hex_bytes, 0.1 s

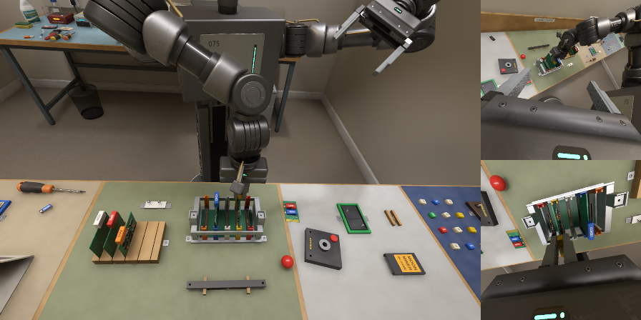R 35 491 359, 0 100 0, -100 0 -4, 11. L 278 167 526, -66 58 -47, -72 -33 61, 110. Base. Camera 639, 5 71 70, 100 -7 0

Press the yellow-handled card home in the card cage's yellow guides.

8047FA86E800800800FFF800800800800800800000800800800
